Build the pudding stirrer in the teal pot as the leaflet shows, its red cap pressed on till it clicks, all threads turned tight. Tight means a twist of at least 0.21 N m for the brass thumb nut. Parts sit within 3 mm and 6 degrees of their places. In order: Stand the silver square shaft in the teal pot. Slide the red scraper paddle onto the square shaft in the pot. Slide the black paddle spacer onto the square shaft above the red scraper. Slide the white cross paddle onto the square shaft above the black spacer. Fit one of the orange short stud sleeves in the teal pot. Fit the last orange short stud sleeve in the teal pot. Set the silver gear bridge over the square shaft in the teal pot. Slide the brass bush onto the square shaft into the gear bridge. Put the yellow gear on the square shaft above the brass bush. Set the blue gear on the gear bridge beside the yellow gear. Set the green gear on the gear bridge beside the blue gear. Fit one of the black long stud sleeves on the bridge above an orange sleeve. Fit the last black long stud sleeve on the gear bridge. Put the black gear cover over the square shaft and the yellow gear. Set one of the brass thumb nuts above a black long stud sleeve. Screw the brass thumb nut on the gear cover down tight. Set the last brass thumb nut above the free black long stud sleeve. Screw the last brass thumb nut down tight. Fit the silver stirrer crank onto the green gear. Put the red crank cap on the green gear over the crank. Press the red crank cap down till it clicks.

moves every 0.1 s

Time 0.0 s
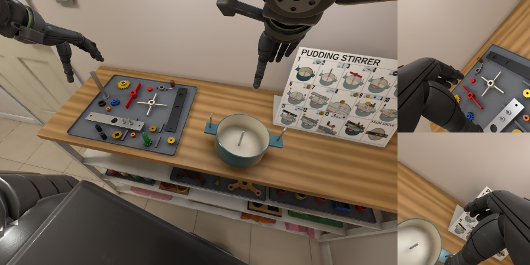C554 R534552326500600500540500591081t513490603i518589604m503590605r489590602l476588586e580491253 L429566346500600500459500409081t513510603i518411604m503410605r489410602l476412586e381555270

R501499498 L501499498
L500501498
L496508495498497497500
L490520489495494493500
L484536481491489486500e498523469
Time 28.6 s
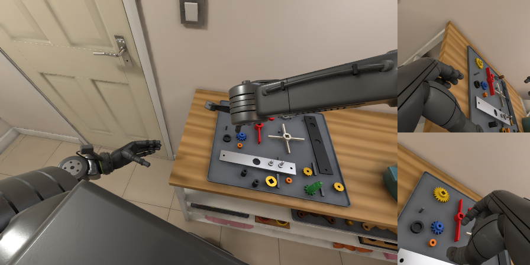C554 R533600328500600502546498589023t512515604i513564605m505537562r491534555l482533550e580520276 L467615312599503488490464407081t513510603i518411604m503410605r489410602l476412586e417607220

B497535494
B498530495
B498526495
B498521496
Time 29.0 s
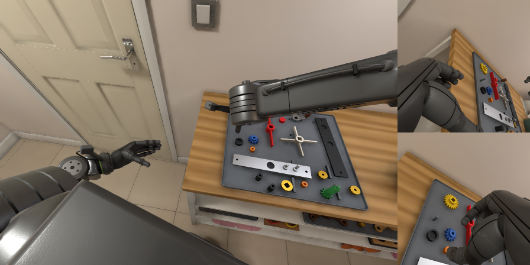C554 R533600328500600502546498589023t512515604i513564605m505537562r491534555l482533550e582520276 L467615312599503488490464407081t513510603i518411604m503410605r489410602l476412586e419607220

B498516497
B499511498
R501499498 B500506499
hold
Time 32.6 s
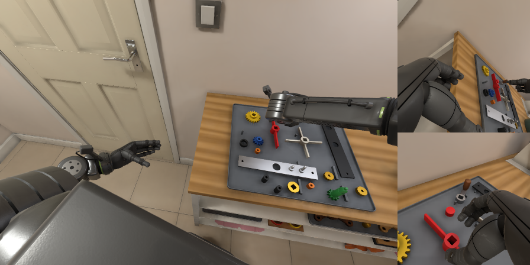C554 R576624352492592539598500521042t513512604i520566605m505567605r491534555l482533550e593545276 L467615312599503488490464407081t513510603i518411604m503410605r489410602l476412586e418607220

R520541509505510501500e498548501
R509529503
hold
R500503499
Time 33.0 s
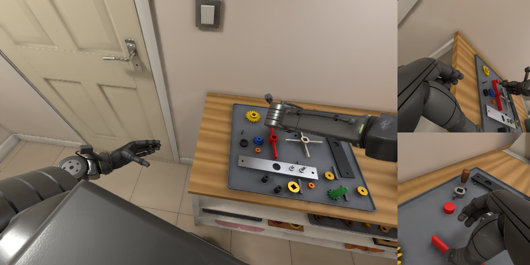C554 R579633354494591542599500514042t513512604i520566605m505567605r491534555l482533550e593556276 L467615311599503488490464407081t513510603i518411604m503410605r489410602l476412586e418607219

hold
hold
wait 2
R495499487
R490498475
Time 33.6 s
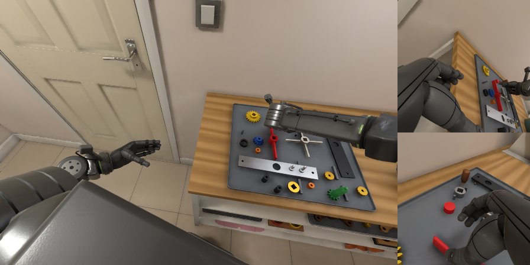C554 R579633354494591542599500515042t513512604i520566605m505567605r491534555l482533550e593556276 L467615312599503488490464407081t513510603i518411604m503410605r489410602l476412586e418607219

R486498465500500501500
R486498465
R490499474500501501500
hold
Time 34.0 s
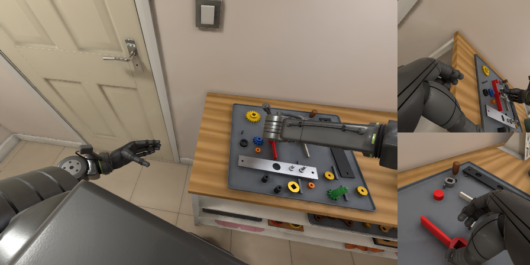C554 R574632343493590542599501515042t513512604i520566605m505567605r491534555l482533550e598555273 L467615312599503488490464407081t513510603i518411604m503410605r489410602l476412586e418607220

hold
hold
hold
R500504499e497500502
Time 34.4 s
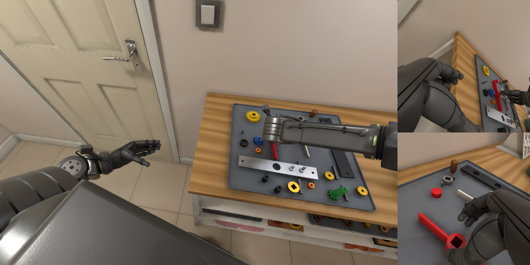C554 R574632342493590542599501514042t513512604i520566605m505567605r491534555l482533550e598555273 L467615312599503488490464407081t513510603i518411604m503410605r489410602l476412586e418607220

R500509499e496504502
R500515499500499500500e496507502
R500517499
R500516499
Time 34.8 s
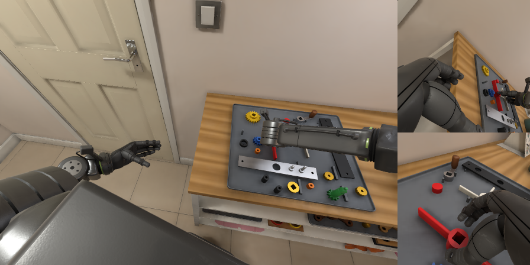C554 R574637342493591542599501515042t513512604i520566605m505567605r491534555l482533550e597558273 L467615312599503488490464407081t513510603i518411604m503410605r489410602l476412586e418607220

R500512499
R500508499
R500504498
R500502498
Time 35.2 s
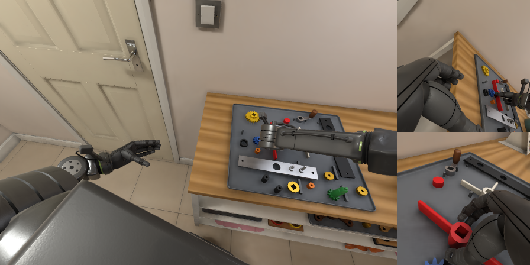C554 R574640342493590542599501515042t513512604i520566605m505567605r491534555l482533550e596560274 L467615312599503488490464407081t513510603i518411604m503410605r489410602l476412586e418607220

hold
hold
Rt500505500i500495500m500495500
hold
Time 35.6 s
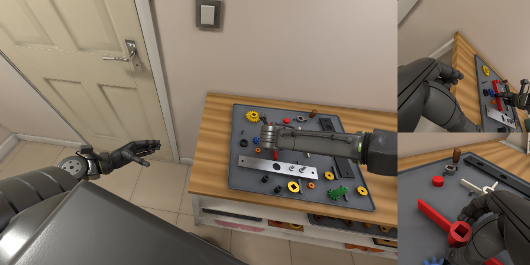C554 R574641342493590542599501515037t513514605i520564605m505564605r491534555l482533550e596560274 L467615312599503488490464407081t513510603i518411604m503410605r489410602l476412586e418607220

Rt500505500i500495500m500495500
Rt500504500i500496500m500495500
Rt500504500i500496500m500495500
Rt500504500i500496500m500495500
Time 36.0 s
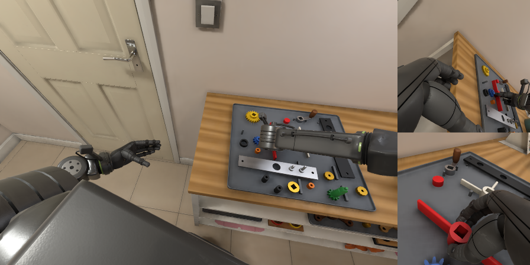C554 R574641342493590542599501515027t513519605i520558605m505558605r491534555l482533550e596560274 L467615312599503488490464407081t513510603i518411604m503410605r489410602l476412586e418607220

Rt500504500i500496500m500495500
Rt500499500i500496500m500501500
Rt500505499i499499500m500498499
Rt501516496i499495498m500493497r500500499l501500499
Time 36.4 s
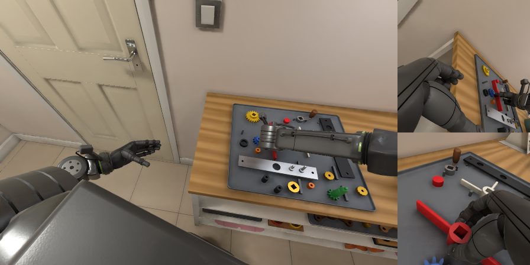C554 R574641342493590542599501515026t513519605i520556605m505557605r491534555l482533550e596560274 L467615312599503488490464407081t513510603i518411604m503410605r489410602l476412586e418607220

Rt502526492i498490497m500488496r500500498l501500498
Rt503527490i498488496m500487495
Ri498487496m500486495r500500498l501500498
Rt502526491r500500498l501500498
